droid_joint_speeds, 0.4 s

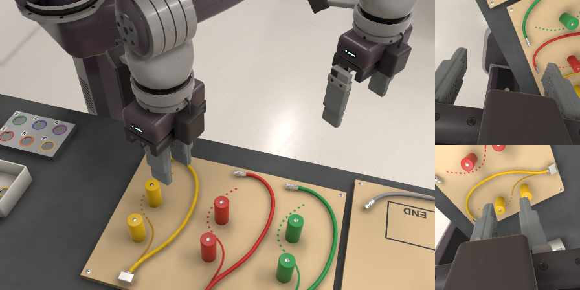R joints 2 9 35 119 -2 16 -15, 331 -199 194, -1 -1 -100, 26 -97 1, 30. L joints -17 25 22 104 0 29 17, 413 79 206, 0 0 -100, 0 -100 0, 94. Torso joints 810. Camera 678 -400 670, -52 42 -74, 63 78 0

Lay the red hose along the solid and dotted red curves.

[-0.70, 0.32, 0.22, -0.12, -0.02, -0.41, 0.23, 0.68, 0.26, -0.06, 0.04, 0.08, 0.00, -0.06, -0.26, 0.00, 0.000]
